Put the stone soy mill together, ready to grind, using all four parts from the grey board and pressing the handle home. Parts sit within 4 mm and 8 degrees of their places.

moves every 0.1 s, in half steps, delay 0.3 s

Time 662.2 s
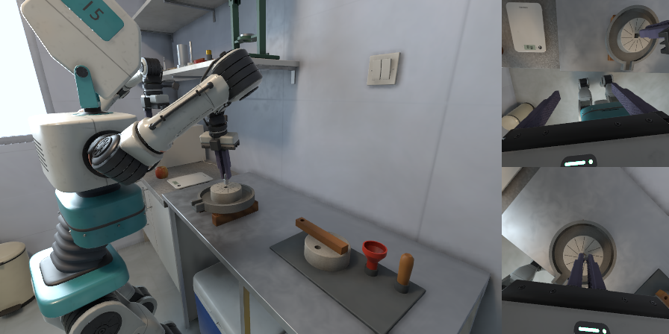C517 R476577465508598520594499465011e494491384 L413544479500600500572500430128e356491526

hold
R500504502500498500500
R501508504
R501510504
R500510502
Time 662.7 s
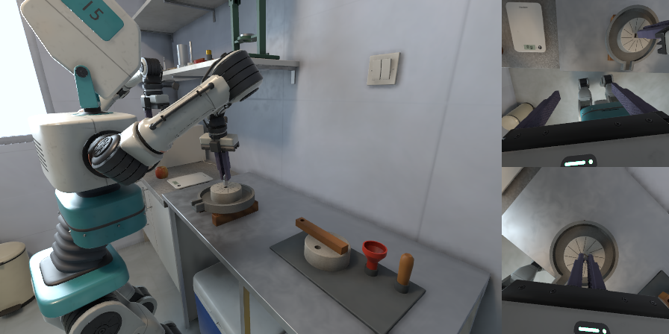C517 R476578466507598520594500465011e494491384 L413544479500600500572500430128e356491526

R500508500
R500508498
R500510500
R500510500
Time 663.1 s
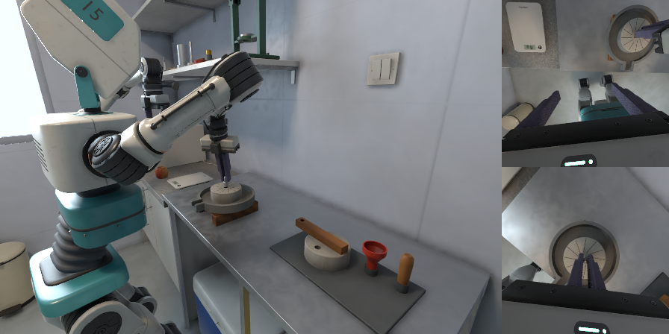C517 R476580466507598520594500466011e495492385 L413544479500600500572500430128e356491526

R500508500
R500508500
R500510500
R500510500
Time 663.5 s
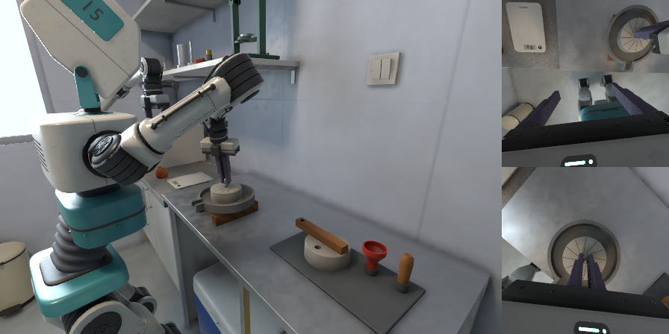C517 R476582466507598520594500466011e495492386 L413544479500600500572500430128e356491526

R500510500
R500508500
R500506500
hold
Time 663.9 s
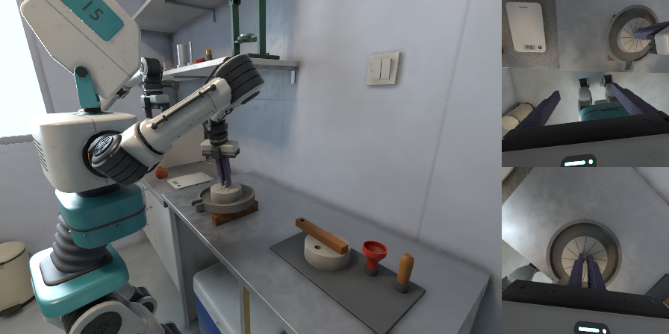C517 R476584466507598520594500466011e495493386 L413544479500600500572500430128e356491526

hold
R500502500500500500525
R500500500
hold
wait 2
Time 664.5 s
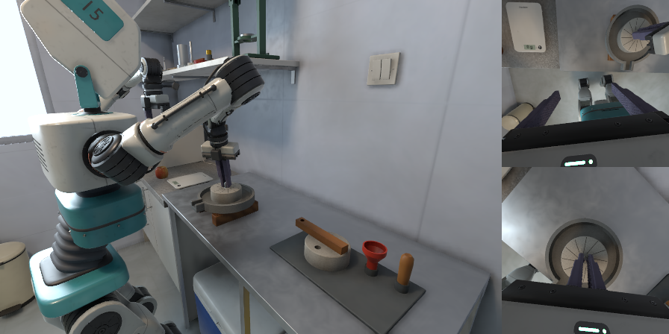C517 R476585466507598520594500466011e495493387 L413544479500600500572500430128e356491526

hold
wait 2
R500482500
R502462498500502500500
R510450490500512500500
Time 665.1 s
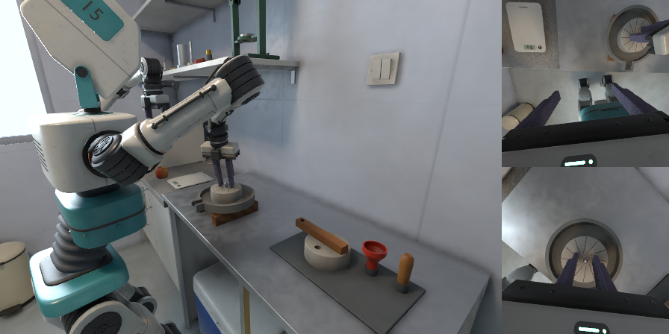C517 R476585466507598520594500466036e495493387 L413544479500600500572500430128e356491526

R524450477500526500517
R547462455500542500500
R566478436498554500500e501504437
R573492428498558500500
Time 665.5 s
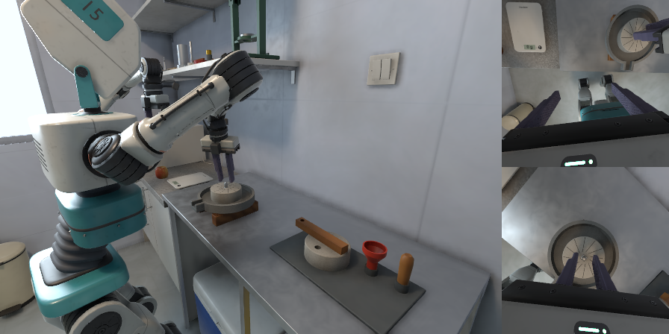C517 R478576465509598520591500459036e493489381 L413544479500600500572500430128e356491526

R575502428500560500500
R574506426500560500500
R574510426498560500500
R576512426498560498500
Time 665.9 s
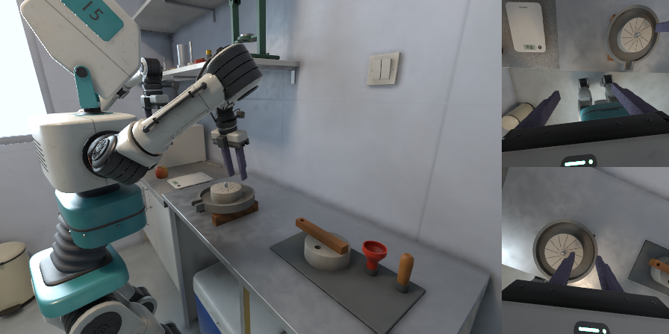C517 R490572453514598515572500430053e494490370 L413544479500600500572500430128e356491526

R574512426498560498500e500526455
R572512426500560498500e501530457
R574512426500560498500e500526464
R574512426498560500500e501526469
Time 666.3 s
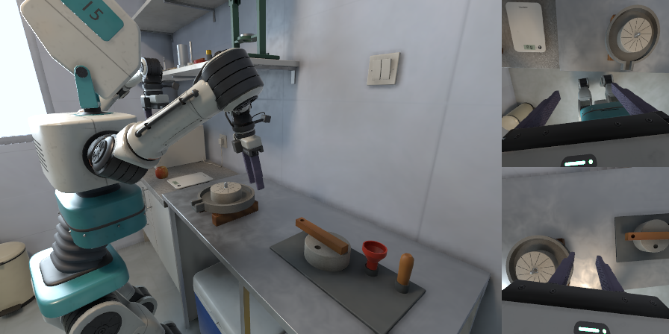C517 R507574436519598507532501405053e493494357 L413544479500600500572500430128e356491526

R572512424498560500500e499522474
R570512425498560498500e498518478
R570514427498560498500
R570516427500560498500
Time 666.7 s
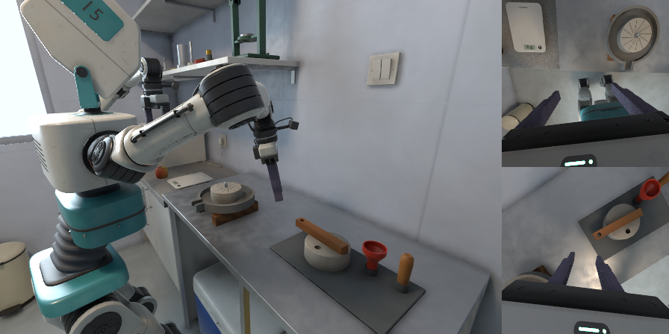C517 R523577420520598498486501401053e494501348 L413544479500600500572500430128e356491526

R569520429500560498500
R563524434498556498500
R553528444498548500500
R536528463500534500500
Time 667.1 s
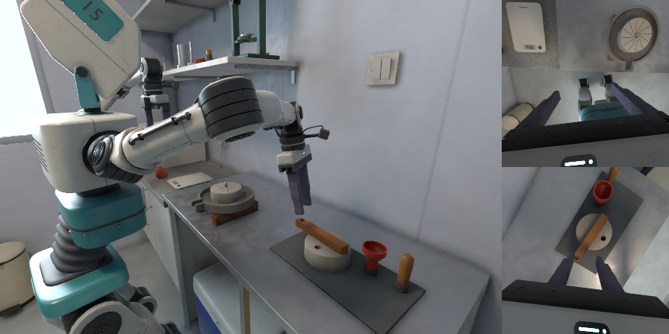C517 R539580403516598488442500418053e493505344 L413544479500600500572500430128e356491526

R519524482500518498500
R507514495500508498500
R502504500500502498500
R500500500
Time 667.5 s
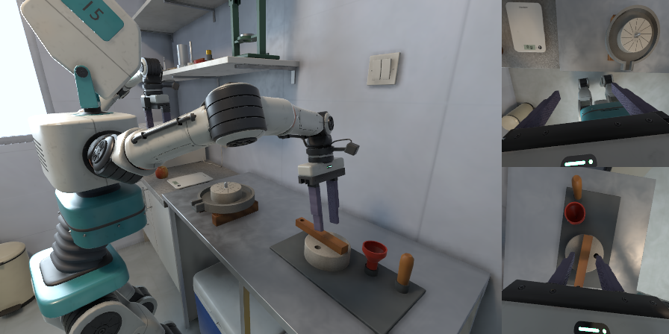C517 R551586391510598483417499445053e495507346 L413544479500600500572500430128e356491526

hold
R500502500
R500510500
R500518498500498500500
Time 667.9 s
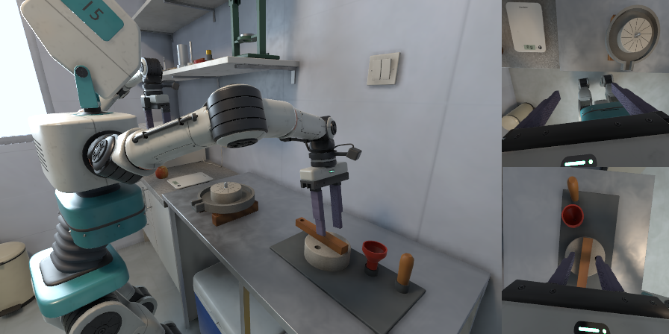C517 R552588390511598482415500448053e495508346 L413544479500600500572500430128e356491526

R500528498
R498534500
R498528500
R500518500e504510501
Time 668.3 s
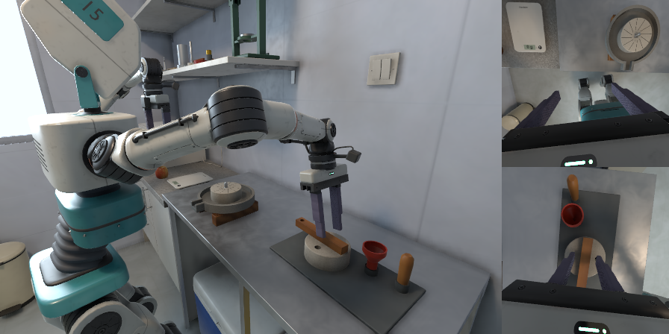C517 R552590390511598482415500447053e496508346 L413544479500600500572500430128e356491526

Re502508500
R500502500
R500500500500500500460
R500500500500500500460
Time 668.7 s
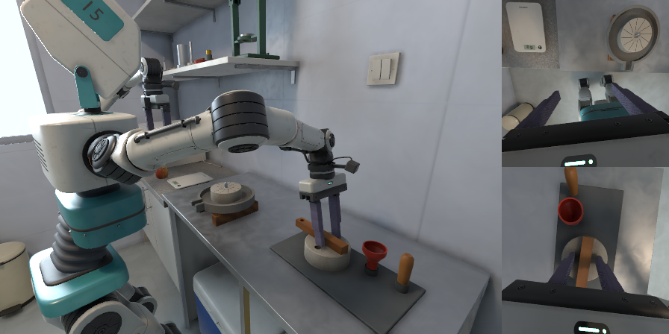C517 R551596390511598482415500447053e497511347 L413544479500600500572500430128e356491526

R500500500500500500460
R500500500500500500460
R500500500500500500470
hold
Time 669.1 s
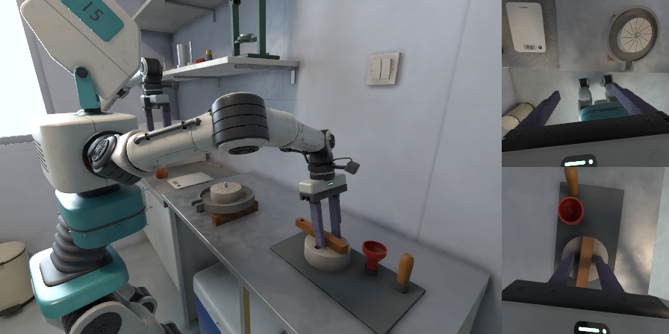C517 R551596390511598482415500447052e496511347 L413544479500600500572500430128e356491526

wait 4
R500484500
R496466503500502500500
R488450514500518498500
R473446529500536498500
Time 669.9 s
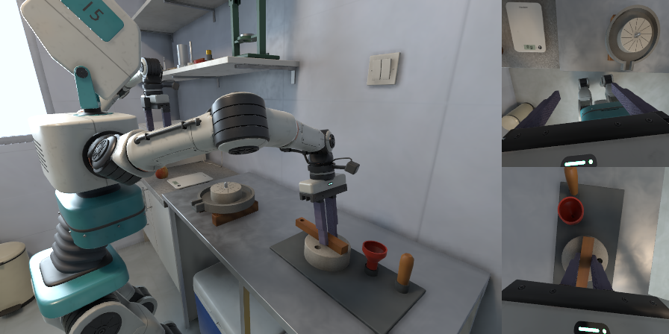C517 R551596390511598482415500447026e496511347 L413544479500600500572500430128e356491526

R455442545500552498500
R443446555500564498500
R435454560502570498500e500468536
R432462561502574500500
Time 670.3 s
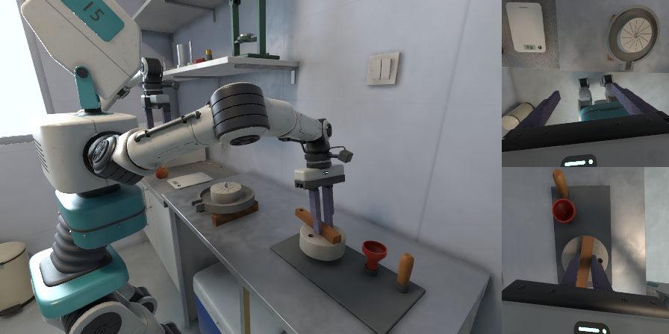C517 R547589393507598480406499465026e496507349 L413544479500600500572500430128e356491526

R432464563500574500500
R432466565500574500500
R431466567500574498500
R431466567500574498500
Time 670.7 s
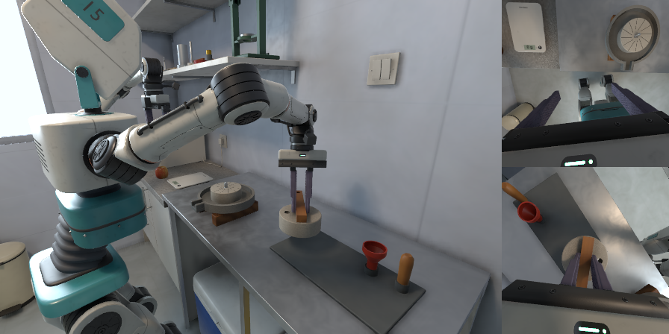C517 R533581406496598479402500520026e496500357 L413544479500600500572500430128e356491526

R431468567502574498500
R433468567502574500500e491480518
R435468566500574500500e496492513
R435468566500574500500e497496509
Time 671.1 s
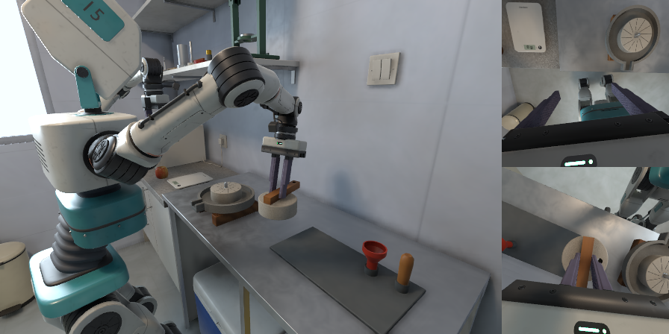C517 R517575421485598484429501570026e494492366 L413544479500600500572500430128e356491526

R435468566500574500500e495490509
R435468568502576500500e496490511
R435468568500576500500e498494511
R435470566500574500500e499496514
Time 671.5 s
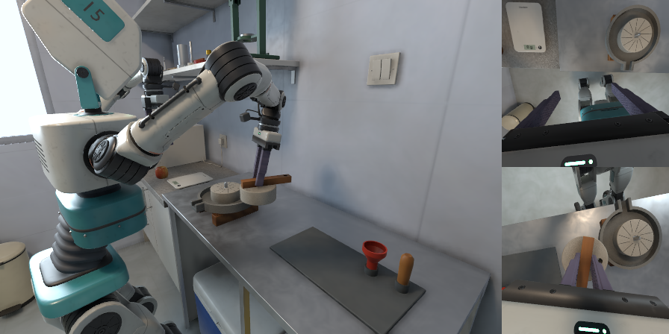C517 R503570436480598495478501598026e493490369 L413544479500600500572500430128e356491526

R437472568500574500500e502500520
R439476566500574500500e501498526
R444482561502568500500e495492529
R450490551502558500500e495494531
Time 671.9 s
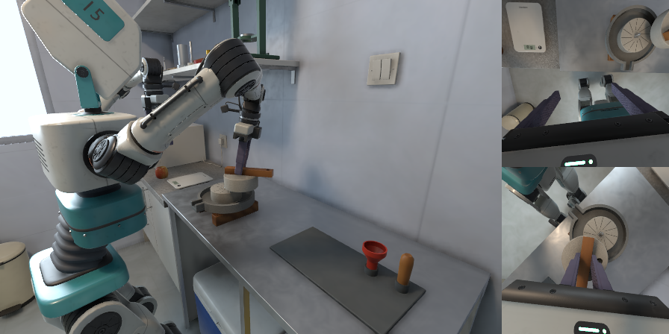C517 R488565451481598507536500593026e492488372 L413544479500600500572500430128e356491526

R467500534500540500500e499496527
R483506519500522502500e497496519
R493504507500510502500
hold
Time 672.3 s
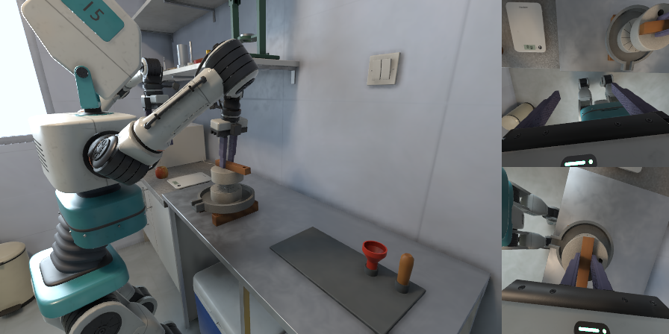C517 R476564464487598515575500566026e492487378 L413544479500600500572500430128e356491526

hold
hold
hold
hold
R500490498
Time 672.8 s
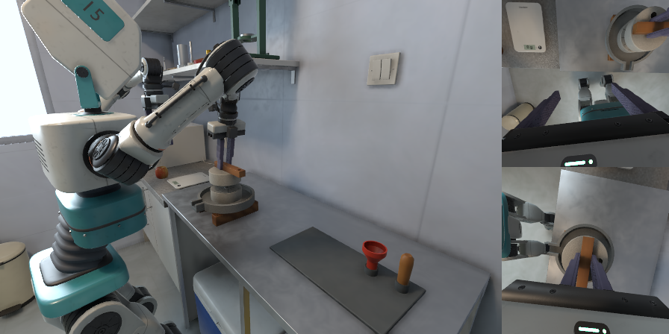C517 R475566465487598516579500561026e491487381 L413544479500600500572500430128e356491526

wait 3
R498492500
R498494502
R498498502
R500502500
R500502498
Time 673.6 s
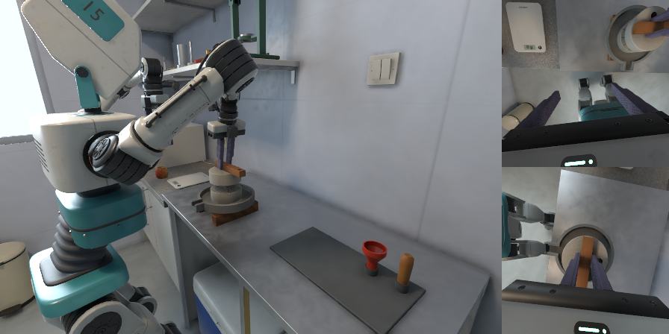C517 R475566465487598516579500561026e491487381 L413544479500600500572500430128e356491526

R500500498
R500500498
R500500498
R500500500
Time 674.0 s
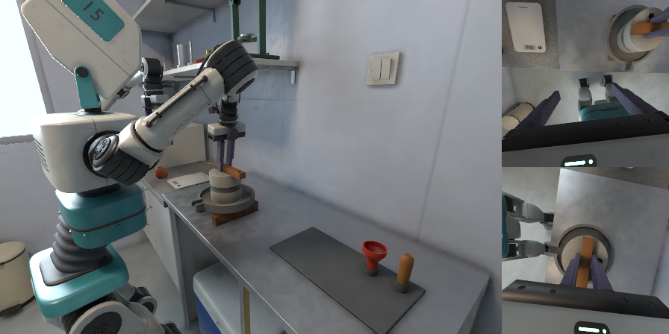C517 R475569466487598516579500561026e492487382 L413544479500600500572500430128e356491526

R500502500
R498502498
R498500498
R500500498
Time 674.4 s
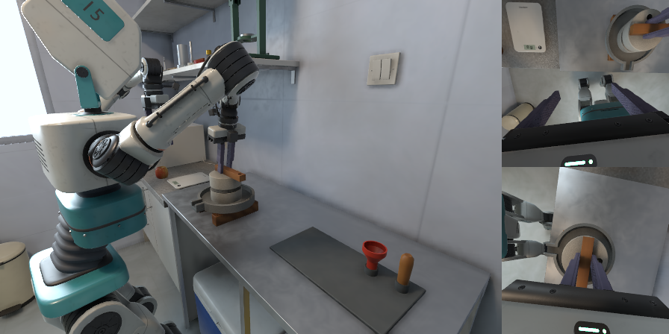C517 R475570466487598516579500561026e492487382 L413544479500600500572500430128e356491526

R500500498
R500500498
R498500500
hold
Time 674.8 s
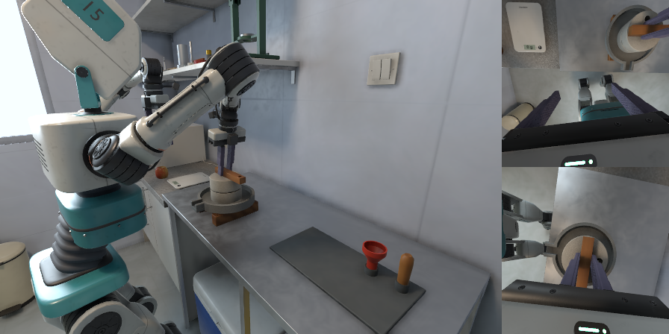C517 R475573466487598516579500561026e492488382 L413544479500600500572500430128e356491526

R500498498
R500498498
hold
R498506500500500500526
R498504500
R500500500
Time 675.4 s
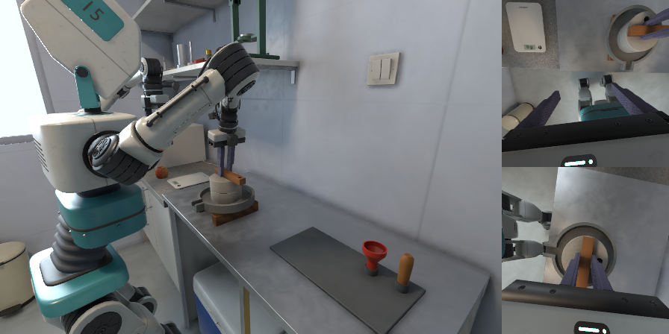C517 R475573466487598517579500561026e492488382 L413544479500600500572500430128e356491526

hold
hold
hold
hold
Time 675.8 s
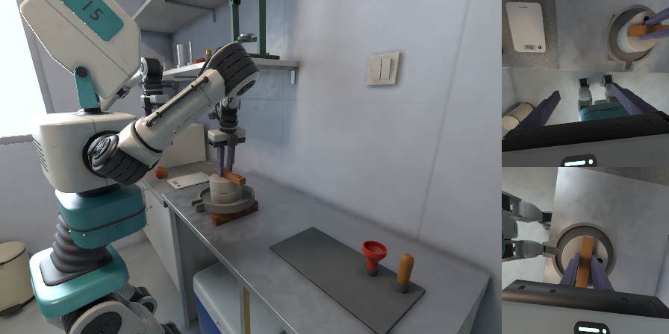C517 R475573466487598517579500561038e492488383 L413544479500600500572500430128e356491526

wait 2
R500482498
R502464498498498500500
R514456485498488500500e503504481
R529458470498474502522
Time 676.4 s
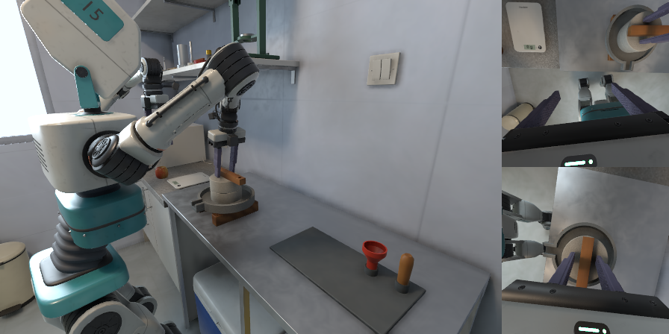C517 R475573466487598516579500561052e492488383 L413544479500600500572500430128e356491526

R548468449497458505500
R563480434497444505500
R571490429497440507500e523538468
R572496426495440507500e520536476
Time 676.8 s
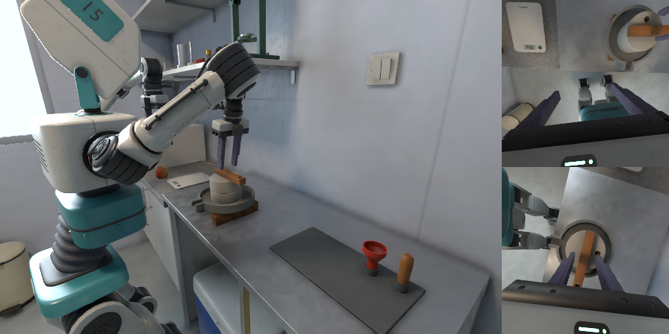C517 R479564461484598513570502572052e493489378 L413544479500600500572500430128e356491526

R576498426495438505500e513530483
R576498424494438503500
R574500424495440505500e503506495
R576500426495440505500e498494502
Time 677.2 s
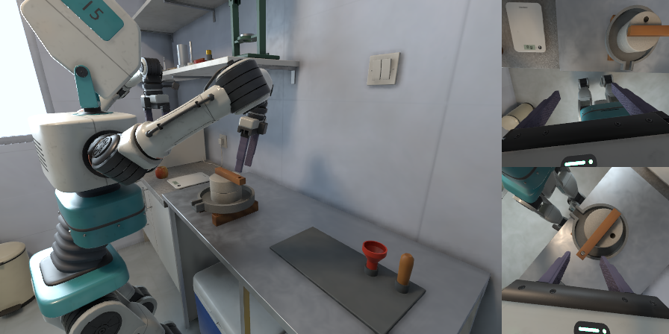C517 R495561445475597502530506595074e497496370 L413544479500600500572500430128e356491526

R578500425494438503500e495490505
R578498425494438503500e493488507
R578498425495438505500e494486509
R580498425496438503500e497490509
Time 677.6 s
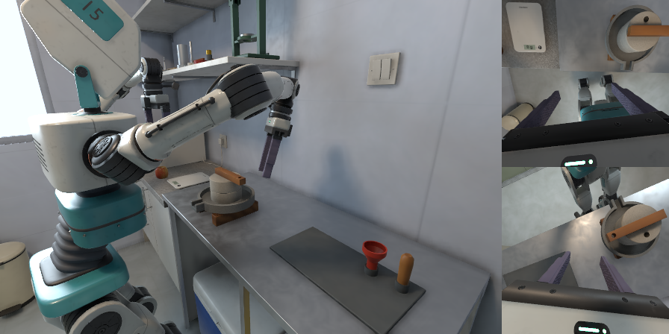C517 R514561426474595485478509597074e498498369 L413544479500600500572500430128e356491526

R582498427496438503500e501498504
R582500427494438503500e499496506
R582500427494438503500
R584498426494438503500
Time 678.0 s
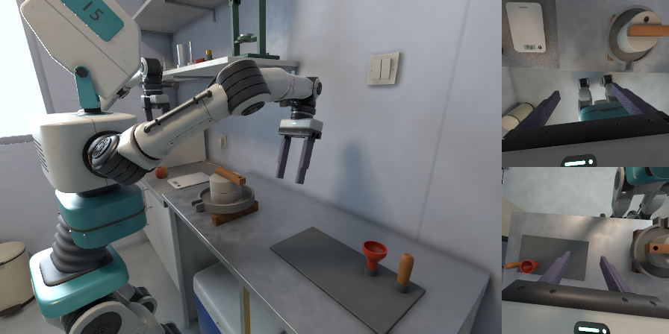C517 R529561411479594473441509580074e497497370 L413544479500600500572500430128e356491526

R584502426495438505500
R585506428495438505500
R584516432496438503500
R580528435496438503500
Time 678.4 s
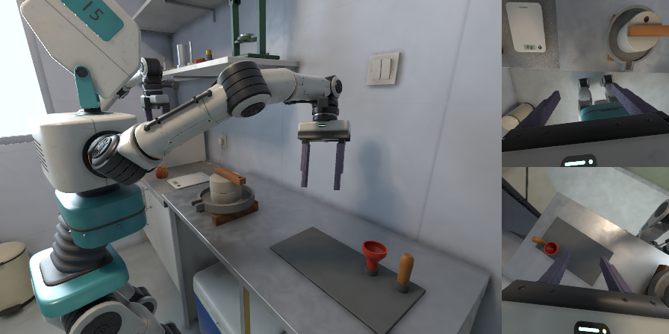C517 R547561395490592463410508544074e498498370 L413544479500600500572500430128e356491526

R573546440494438503500
R564562448494438503500
R549574465497442505500e505538459
R531578480497448505500e501534461
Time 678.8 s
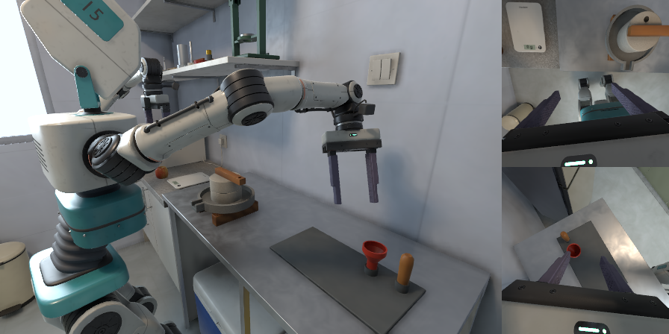C517 R565565380505591460400504498074e499501366 L413544479500600500572500430128e356491526

R515562493498464502500e499522472
R506538499500480500500
R502518502500490500500
hold
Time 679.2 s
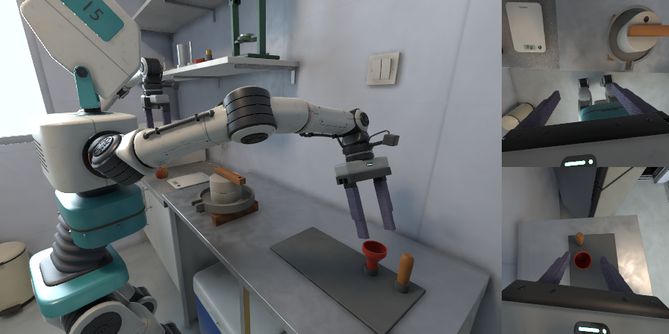C517 R574583373518591462410500456074e500509357 L413544479500600500572500430128e356491526

hold
hold
R500510500
R502524502
R502536502
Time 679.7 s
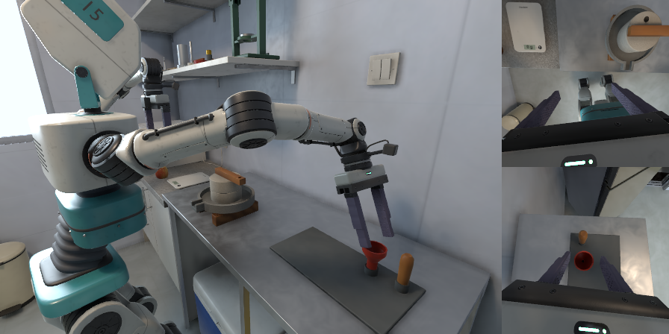C517 R575585373520591463412500452074e500510356 L413544479500600500572500430128e356491526

R502540502500500498500
R500532500
R500520500
R500508500
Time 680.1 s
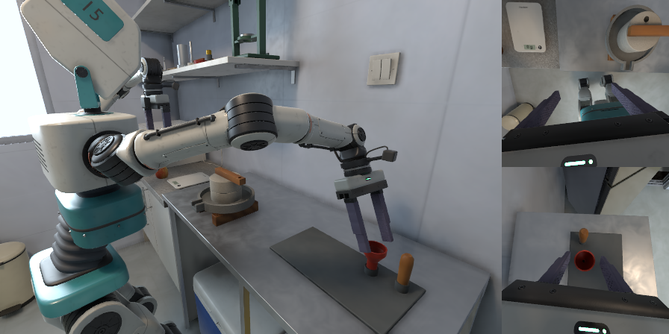C517 R575590373520591463412500452074e501512357 L413544479500600500572500430128e356491526

R500502500
R500500500500500500476
hold
hold
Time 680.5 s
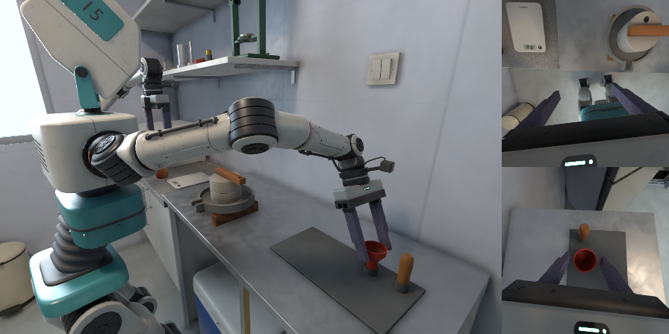C517 R575595373521590463412500452074e501513358 L413544479500600500572500430128e356491526

hold
hold
hold
hold
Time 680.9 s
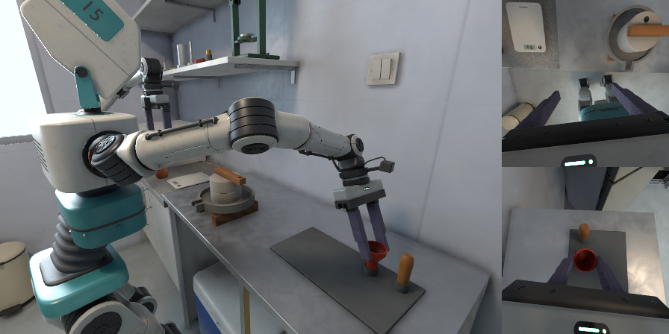C517 R575595373521590463412500452053e501513358 L413544479500600500572500430128e356491526

hold
R500482500
R498460502
R490444512500492500500
R476438527500480500500
R457444546500468500500e481484461
R442458563500458502500e481490461
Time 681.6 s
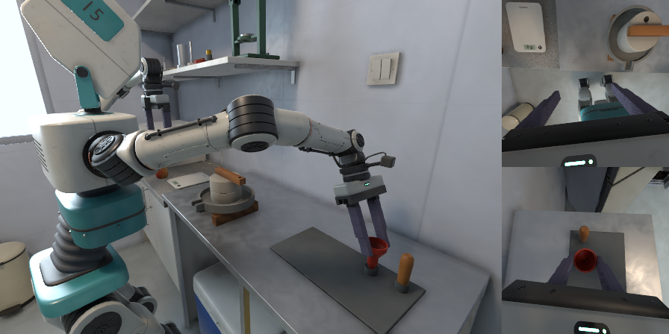C517 R575589374521590463413500451053e500510356 L413544479500600500572500430128e356491526

R436468574498454502500e485492470
R434472577498454502500
R434476577500454502500
R432480577500452502500
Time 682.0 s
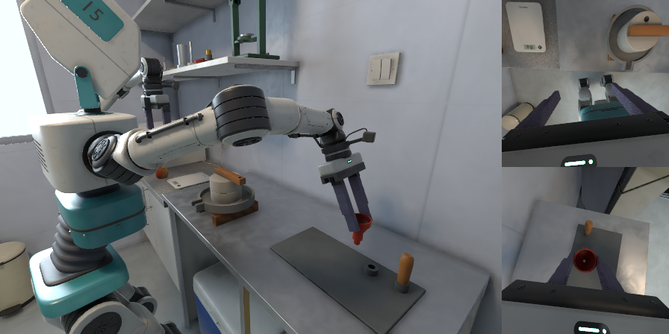C517 R566579383529590469426501433053e496508349 L413544479500600500572500430128e356491526

R430480577500452502500
R431478579500454502500
R431478579500454502500e497486509
R431480579500454502500
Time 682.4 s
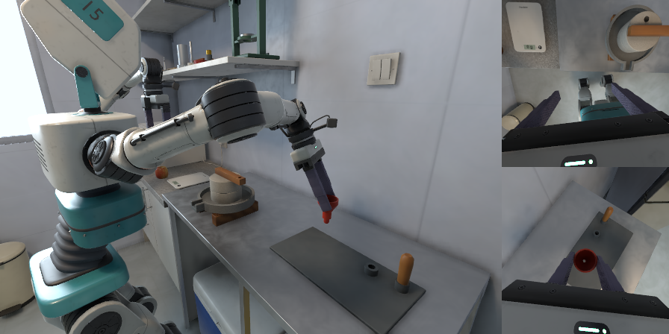C517 R551573400539590481455500411053e494505345 L413544479500600500572500430128e356491526

R428480578500454502500
R428478578500452502500
R429478580502452502500
R429478580502454502500e499478527
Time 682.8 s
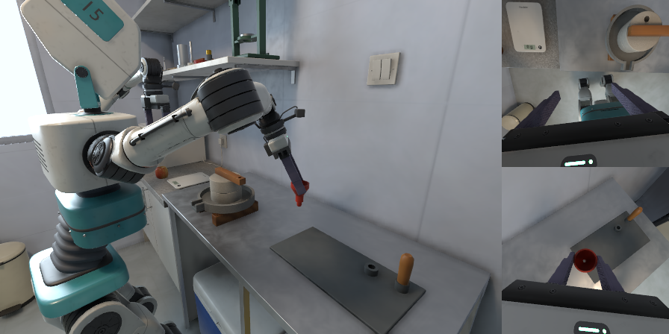C517 R536568418543590495490499401053e493501348 L413544479500600500572500430128e356491526

R428480578500454500500e500478533
R428480578500452500500e498476537
R426478578500452502500e498476537
R426480578500452502500e497478541
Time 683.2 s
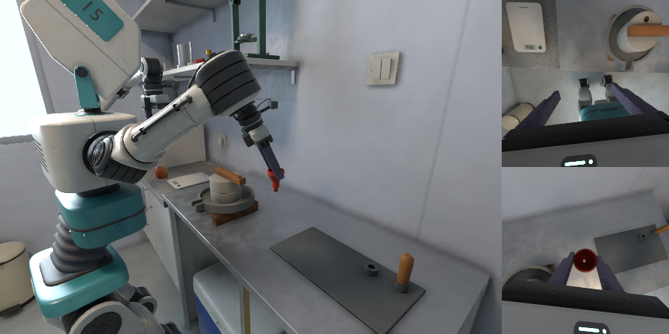C517 R519563435541590511526500403053e492495353 L413544479500600500572500430128e356491526

R426484578500452502500e498482545
R426484578502454502500e498484547
R430492573502456502500e497486549
R436500564500460500500e500492547
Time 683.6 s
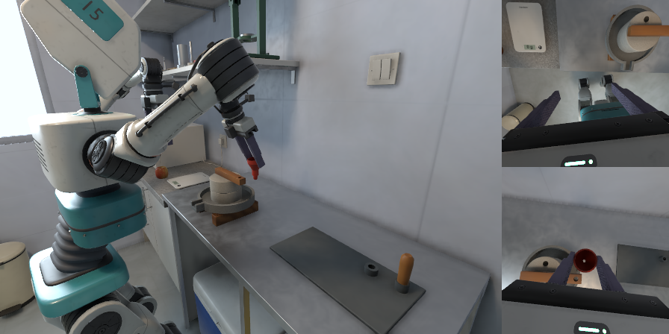C517 R501558455533591526563499422053e491488365 L413544479500600500572500430128e356491526

R457510544500472500500
R476516525502484502500
R492512510
hold
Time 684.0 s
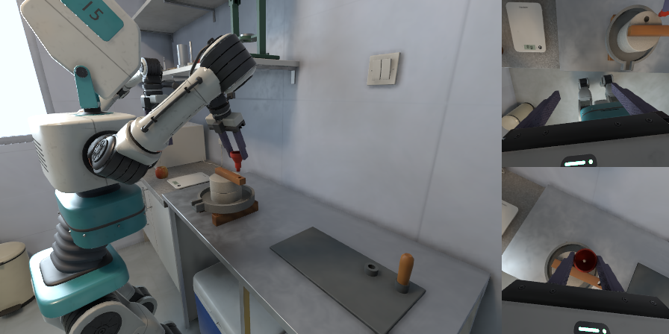C517 R487557469524591534583499444053e491486374 L413544479500600500572500430128e356491526

hold
R500500500
hold
R498502498
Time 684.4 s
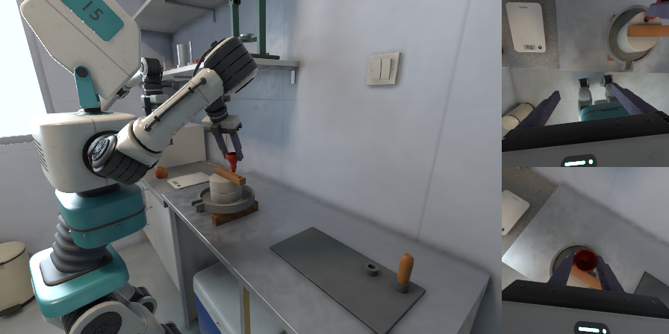C517 R484559472521591537587500450053e492487376 L413544479500600500572500430128e356491526

R498506498
R500508498
R500510500
R500510500
R500510500
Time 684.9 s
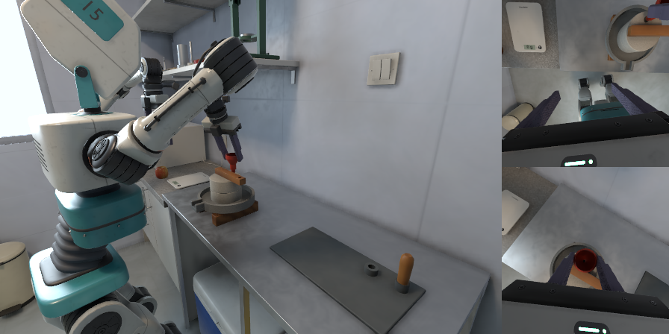C517 R483560472521591537586500450053e492487376 L413544479500600500572500430128e356491526

R500510498
R500510498
R500510500
R500510502
